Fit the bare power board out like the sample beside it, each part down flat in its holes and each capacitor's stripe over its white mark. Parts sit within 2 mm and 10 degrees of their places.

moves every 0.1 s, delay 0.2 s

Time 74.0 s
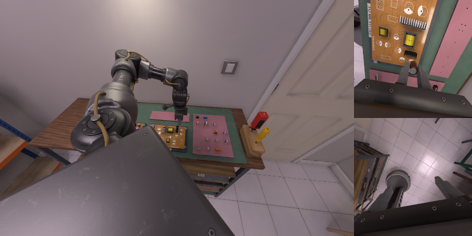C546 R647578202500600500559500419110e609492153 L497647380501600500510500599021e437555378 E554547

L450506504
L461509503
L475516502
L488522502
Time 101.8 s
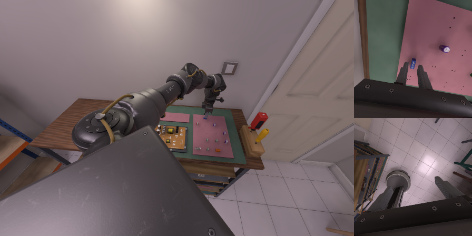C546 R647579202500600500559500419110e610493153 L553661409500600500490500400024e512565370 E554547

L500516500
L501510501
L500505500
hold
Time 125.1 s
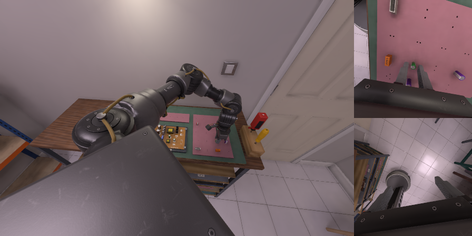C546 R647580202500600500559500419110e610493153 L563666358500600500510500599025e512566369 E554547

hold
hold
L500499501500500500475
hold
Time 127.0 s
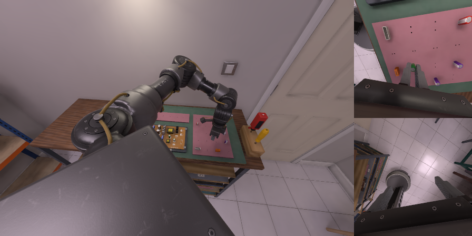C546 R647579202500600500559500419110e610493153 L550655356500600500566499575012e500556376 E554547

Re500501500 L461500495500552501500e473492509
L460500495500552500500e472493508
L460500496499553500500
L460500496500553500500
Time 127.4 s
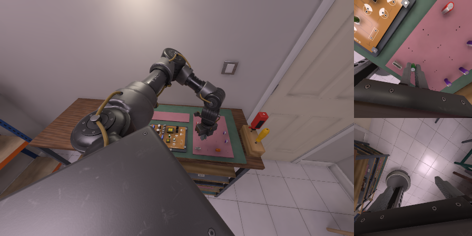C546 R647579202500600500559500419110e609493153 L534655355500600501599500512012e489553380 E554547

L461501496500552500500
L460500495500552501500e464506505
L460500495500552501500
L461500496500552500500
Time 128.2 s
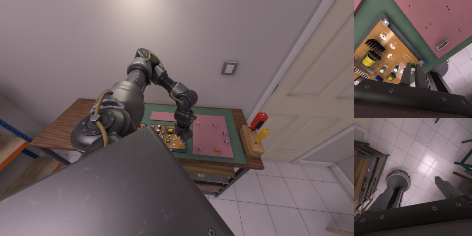C546 R647579202500600500559500419110e610493153 L503656351500600500529500404012e461555382 E554547

L481509499500526500500
L488512499500516500500
L494512499500508501500
L498508500
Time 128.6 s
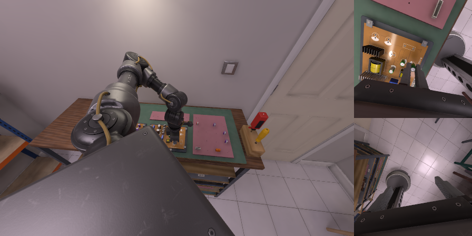C546 R647579202500600500559500419110e610493153 L496658350500600500494500400012e452559381 E554547

hold
hold
hold
L500501499
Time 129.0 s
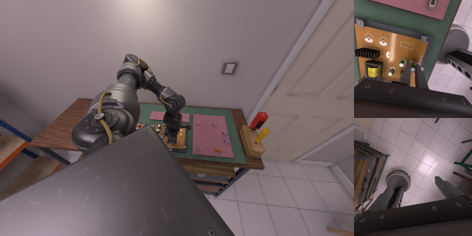C546 R647579202500600500559500419110e610493153 L495660350499600500490500401012e452560381 E554547

L500503499500500499500
L500506500
L500507501
L500506501
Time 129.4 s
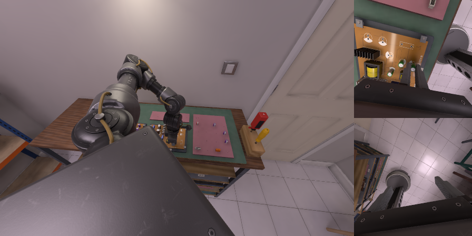C546 R647579202500600500559500419110e610493153 L495661350500600500490500401012e452561381 E554547

hold
hold
hold
L500501501
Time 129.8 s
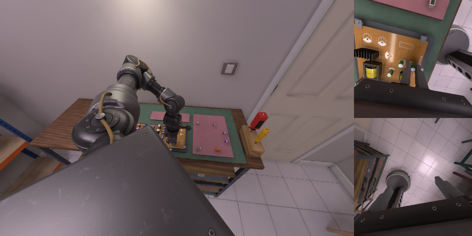C546 R647579202500600500559500419110e610493153 L495662351500600500490500401012e452561382 E554547

L500497501
L500496501
hold
hold
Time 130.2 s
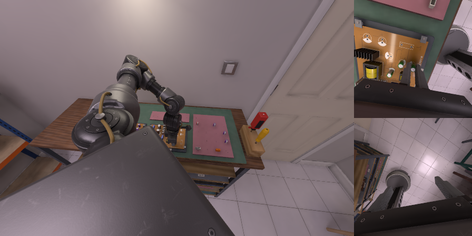C546 R647579202500600500559500419110e610493152 L495661350500600500490500401012e452560381 E554547

hold
hold
L500501500
L500502500
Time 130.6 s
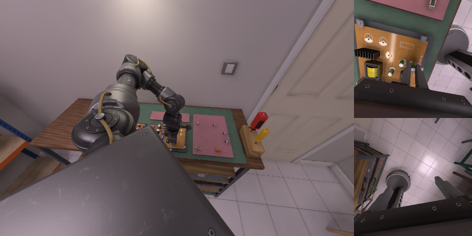C546 R647579202500600500559500419110e610493153 L495661350500600500490500401012e452560381 E554547

L500505500
L500507500
L499506500
hold
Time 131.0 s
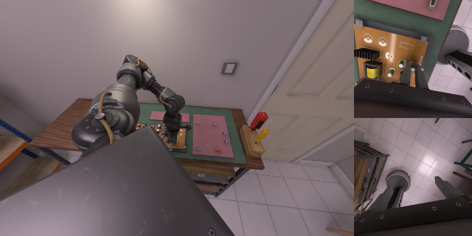C546 R647579202500600500559500419110e610493153 L495662350500600500490500401012e452561381 E554547

hold
hold
L500500500500500500510
L500500500500500501506
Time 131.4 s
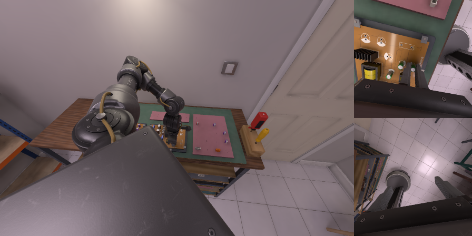C546 R647579202500600500559500419110e610493153 L495663350501600500490500401012e452562381 E554547

hold
hold
hold
hold
hold
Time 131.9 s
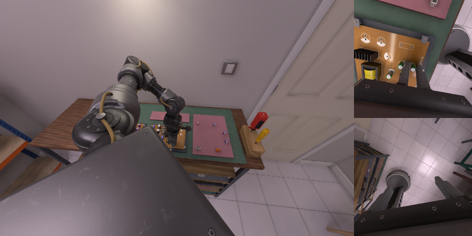C546 R647579202500600500559500419110e610493153 L495663350500600500490500401018e453562381 E554547

hold
L500488500
L501477500
L508474504
L518478509
L534485519e524486504
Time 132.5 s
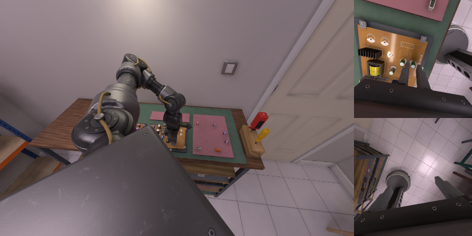C546 R647579202500600500559500419110e610493153 L496656351500600500490500401018e452558381 E554547

L548491527500500500510e536489503
L560496534e546490502
L565499536
L568499537
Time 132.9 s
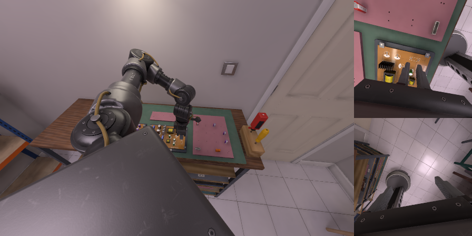C546 R647579202500600500559500419110e610493153 L513652360500600500490500401025e465554382 E554547

L566499536
L566499537
L566500537
L561503534
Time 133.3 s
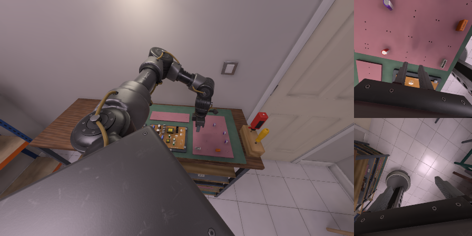C546 R647579202500600500559500419110e610493153 L543652377500600499490499401028e487554380 E554547

L554505530
L543509525
L532513519
L518516512
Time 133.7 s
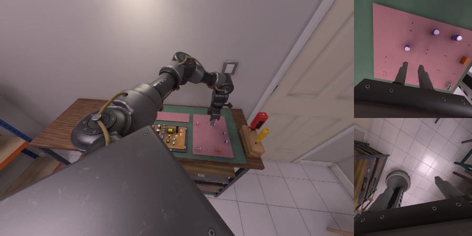C546 R647579202500600500559500419110e609493153 L561653388500600499490499401028e509557372 E554547

L507516506
L501510502
L499504501
hold
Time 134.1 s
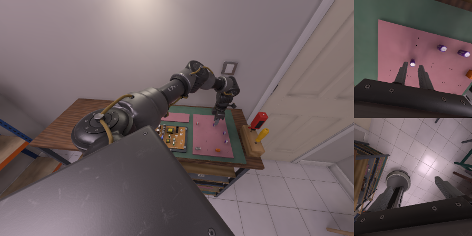C546 R647579202500600500559500419110e610493153 L567659391500600500490500401028e517562367 E554547

hold
hold
L500510500
L500518500
L500518500
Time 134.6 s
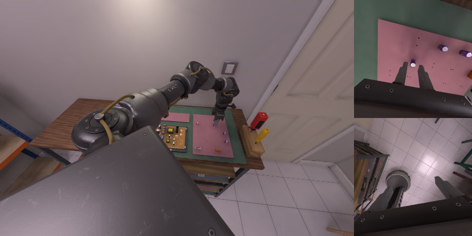C546 R647579202500600500559500419110e610493153 L567659391500600500490500401028e517563367 E554547

L500511500
L500505500
hold
hold
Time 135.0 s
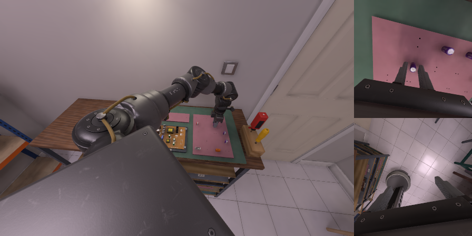C546 R647579202500600500559500419110e610493153 L567665391500600500490500401028e518567365 E554547

L500500500500500500472
hold
hold
hold
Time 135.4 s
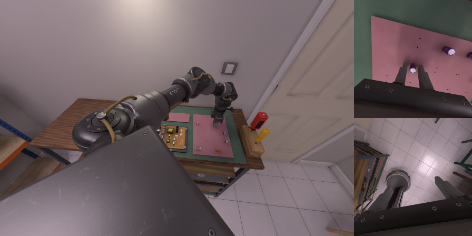C546 R647579202500600500559500419110e610493153 L567665391500600500490500401015e518567365 E554547

hold
hold
L499488500500499500500
L497477499500497500500
L491470497500488500500
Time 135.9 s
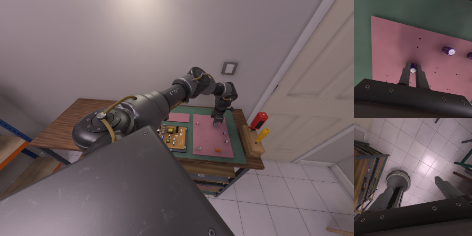C546 R647579202500600500559500419110e610493153 L567663391500600500491500400015e518566366 E554547

L482472493500478500500e473479518
L472479490500465500500e463486521
L465488488499454500500e458496521
L460496486499448500500e454505519
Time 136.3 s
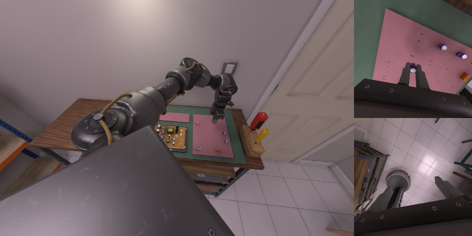C546 R647579202500600500559500419110e610493153 L559653388500600501526501403015e507558373 E554547

L459499486500446500500e455507516
L459500485500446500500e457507513
L460500485499446500500e460504510
L460499485499446500500e462498508
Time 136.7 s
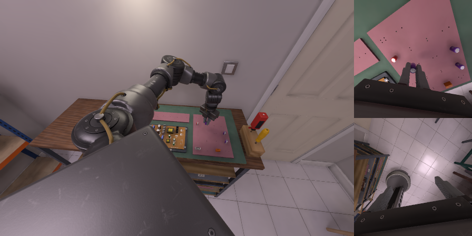C546 R647579202500600500559500419110e610493152 L545652383500600501579500438015e489560379 E554547

L460500485499445500500e462498506
L460500485499446500500
L460500486500446500500
L459500486500446501500
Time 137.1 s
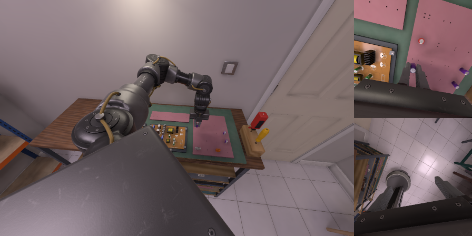C546 R647579202500600500559500419110e610493153 L529652377501600500600499508015e473560382 E554547

L460501485499446500500
L461501485499447500500
L462501486499449500500e465497497
L466502488499455500500e472497496
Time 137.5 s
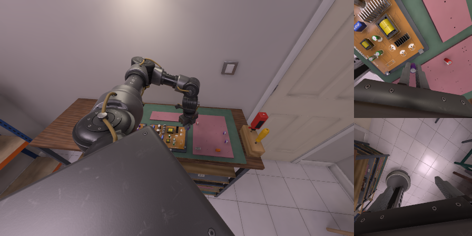C546 R647579202500600500559500419110e610493153 L513652371501600500568499573015e457562382 E554547

L471505490500461500500
L478511491500470501500
L485514494500479500500
L492516497499489500500
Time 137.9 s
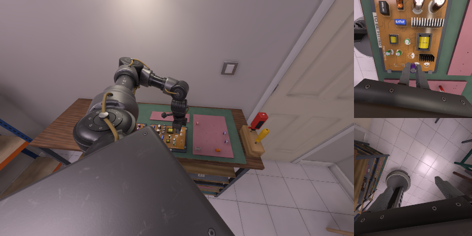C546 R647579202500600500559500419110e610493153 L500656366500600500517500599015e447562380 E554547

L497514500
L500509500
hold
hold
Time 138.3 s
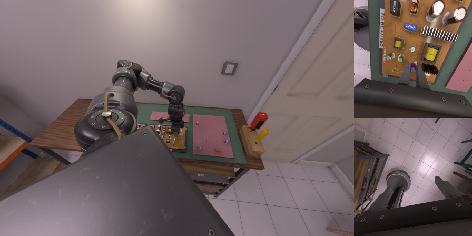C546 R647579202500600500559500419110e610493153 L499660366500600500510500599015e446565380 E554547

hold
L500501500
L500503500
L500506500
L500508500500499500500
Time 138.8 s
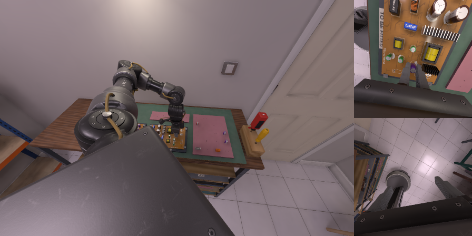C546 R647579202500600500559500419110e610493153 L499661366500600500511500599015e446565380 E554547

L500506500
hold
hold
L500500500500500500510
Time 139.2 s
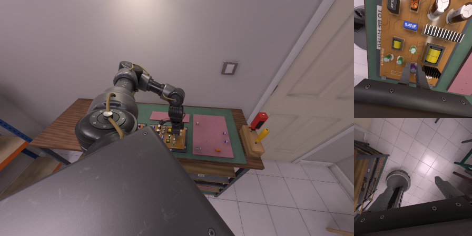C546 R647579202500600500559500419110e610493153 L499663366500600500510500600015e447566380 E554547

L500500500500500500506
hold
hold
hold
hold
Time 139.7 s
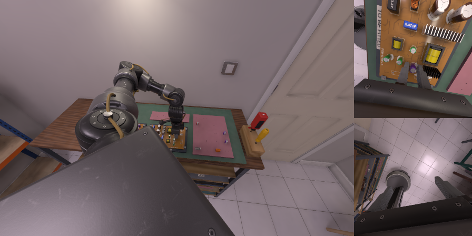C546 R647579202500600500559500419110e610493153 L499663366500600500510500600021e447566380 E554547

L501495500500501500500
L502486500500502500500
L512479501500507500500
L527479502500515500500
L544484503500524500500
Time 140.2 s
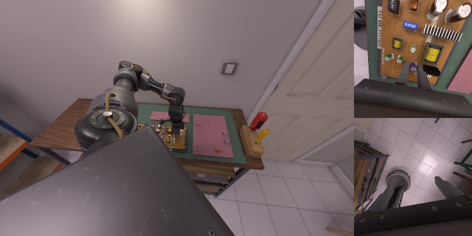C546 R647579202500600500559500419110e610493153 L500660366500600500512500599021e447564380 E554547

L558491505500531500500e558491506
L566496506500536500507e567489503
L570498507501538500500e570492498
L569499505501539500500e569498492
